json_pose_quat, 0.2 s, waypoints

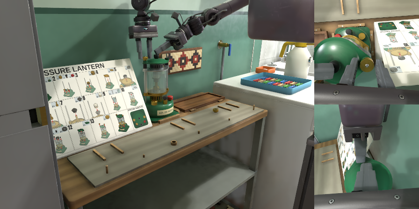R 585 26 291, 25 84 -48, 96 -28 0, 0. L 589 92 276, -12 2 -99, 16 99 0, 32. Base. Camera -243 740 433, 72 -61 -33, -65 -76 0
{"right": {"position": [0.585, 0.026, 0.291], "rotation": [0.304, -0.690, -0.515, -0.407], "gripper": 0.000}, "left": {"position": [0.589, 0.092, 0.276], "rotation": [0.062, -0.082, -0.995, -0.005], "gripper": 0.032}, "base": [0.000, 0.000, 0.000]}

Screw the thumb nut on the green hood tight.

{"right": {"position": [0.584, 0.025, 0.285], "rotation": [0.300, -0.695, -0.515, -0.403]}, "left": {"position": [0.589, 0.093, 0.277], "rotation": [0.060, -0.312, -0.948, -0.018], "gripper": 0.019}}
